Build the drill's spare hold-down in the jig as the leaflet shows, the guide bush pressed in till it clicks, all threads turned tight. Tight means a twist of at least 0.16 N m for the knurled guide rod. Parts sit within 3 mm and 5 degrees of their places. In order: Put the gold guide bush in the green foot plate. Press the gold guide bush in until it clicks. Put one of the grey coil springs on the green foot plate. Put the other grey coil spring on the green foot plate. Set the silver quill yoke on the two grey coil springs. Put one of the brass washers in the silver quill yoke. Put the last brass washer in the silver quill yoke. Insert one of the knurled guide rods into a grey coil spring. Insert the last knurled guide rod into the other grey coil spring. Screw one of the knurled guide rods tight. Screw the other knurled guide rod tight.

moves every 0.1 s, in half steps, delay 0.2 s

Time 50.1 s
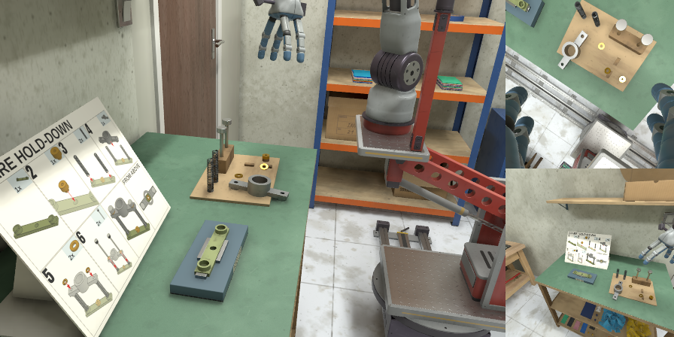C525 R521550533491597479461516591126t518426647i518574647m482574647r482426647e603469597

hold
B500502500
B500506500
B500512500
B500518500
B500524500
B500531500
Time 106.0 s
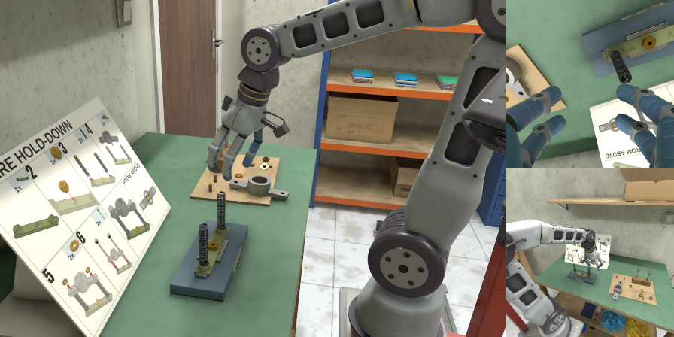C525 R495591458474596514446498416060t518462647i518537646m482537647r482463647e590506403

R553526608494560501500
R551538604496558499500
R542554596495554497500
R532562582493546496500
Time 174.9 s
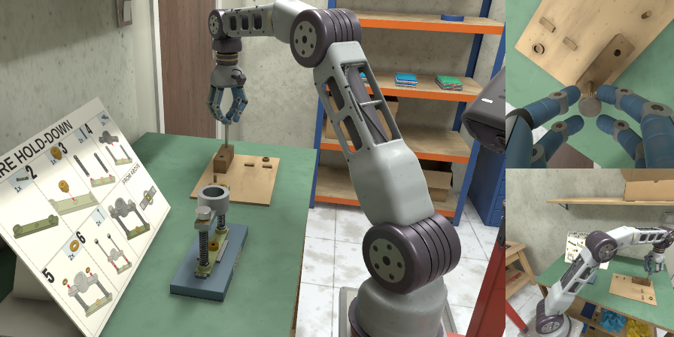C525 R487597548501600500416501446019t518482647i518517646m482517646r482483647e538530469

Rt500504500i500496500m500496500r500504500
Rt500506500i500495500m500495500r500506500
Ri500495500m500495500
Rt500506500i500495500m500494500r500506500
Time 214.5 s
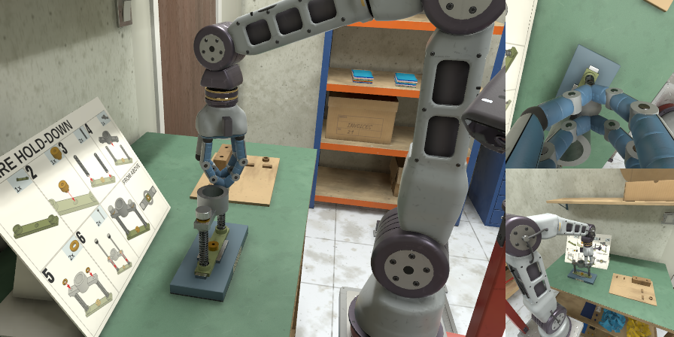C525 R489594443500600500598500518000t519497645i518506646m482505646r482496646e574505411

R500500500500506500500t499529480i500456464m500458466r500541466
Rt500524485i500462473m500464474r500535475
Rt500522486i500464475m500466476r500533477
Rt500520488i500467479m500469480r500530480
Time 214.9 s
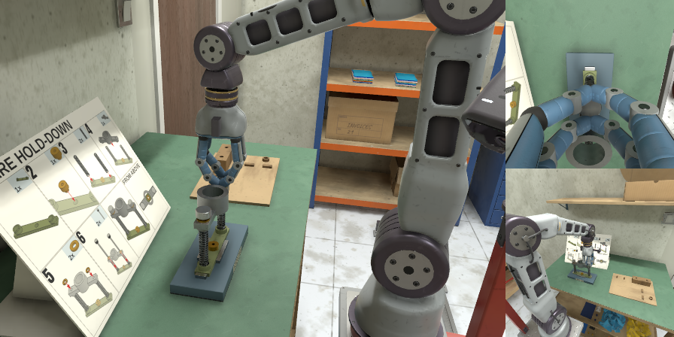C525 R489594443500600500599500484000t519497645i518506647m482505646r482496646e574505411

Rt499507495i500483490m500484491r500515491
Rt499493500i500502498m500504499r500496499
Rt499488502i500510500m500511501r500489501
hold
Rt500491502r500490501
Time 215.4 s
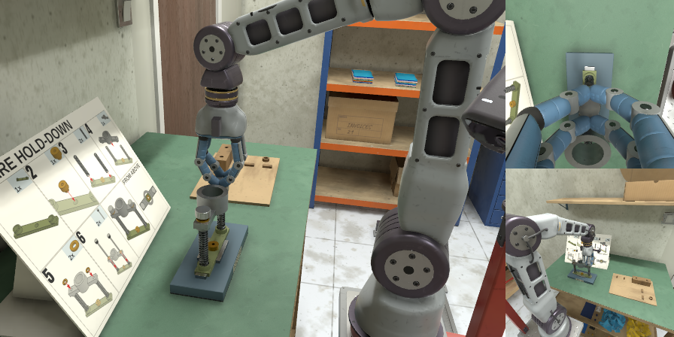C525 R489594443500600500599500485000t519493645i518507645m482507645r482493645e574505411

Rt500493501m500503500r500493501
Rt499494501
R500496500r500496501
R500486500
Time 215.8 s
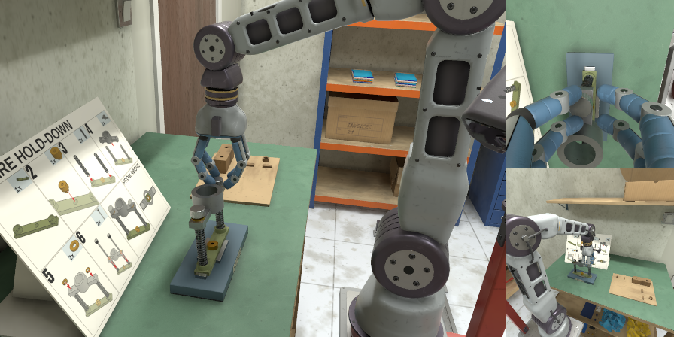C525 R489593443500600500599500485016t519484646i518516647m482515647r482484646e574505411

R500484500500474500500
R499490502500428500500t500500499i500498500m500499500r500501500
R499496502500392500500t500506498i500493498m500494498r500508498
R500500500498378499500t500502500i500501500m500501500r500502500
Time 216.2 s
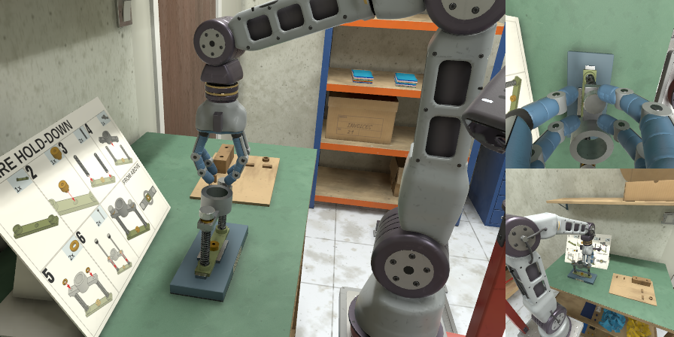C525 R489591443500600500600500496019t518481647i518516647m482516646r482481647e575505411

R501500498498376499500t500502500i500498499m500497499r500504499
R500500500500376500500i500504501m500503501r500499501
R500504500500402500500r500499500
R500514500500448500500
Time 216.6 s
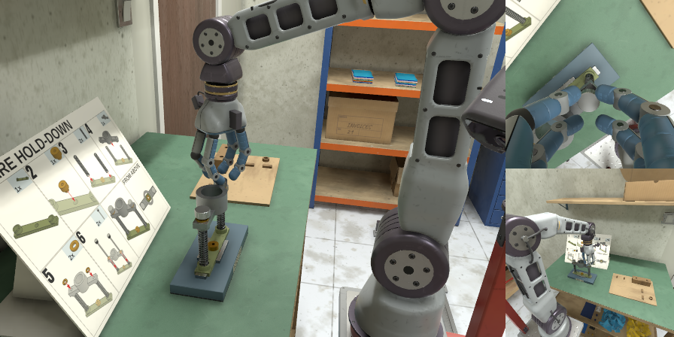C525 R489591443500600500570500572014t518484646i518514646m482513646r482485646e575505411

R500518500i500501500
hold
Rt500503500i500496500m500497500r500503500
R500500500t500504500i500495500m500496500r500504500
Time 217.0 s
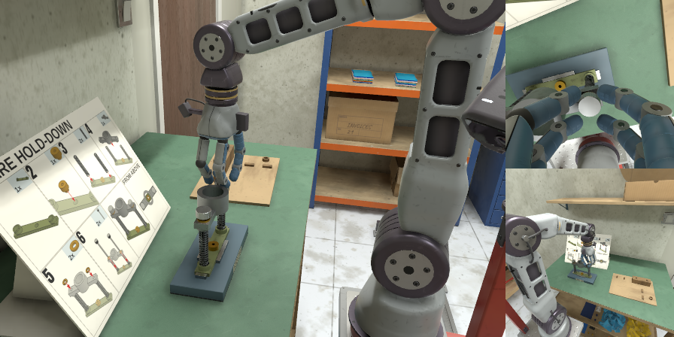C525 R489593443500600500542500591016t518484646i518516647m482515646r482484646e574505411

Rt500504500m500495500r500504500
Rt500504500i500495500m500495500r500505500
Rt500504500i500495500m500495500r500505500
Rt500504500i500495500m500495500r500505500
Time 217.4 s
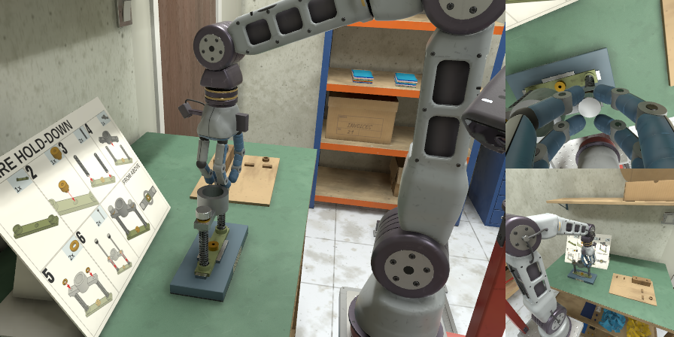C525 R489593443500600500542500591007t518488646i518512647m482511646r482488646e574505411

Rt500504500i500495500m500495500r500505500
Rt500504500m500495500r500505500
Rt500506498i500491496m500490496r500509496
Rt500519490i500471483m500471483r500529483
Rt500531479i500457466m500457466r500543467
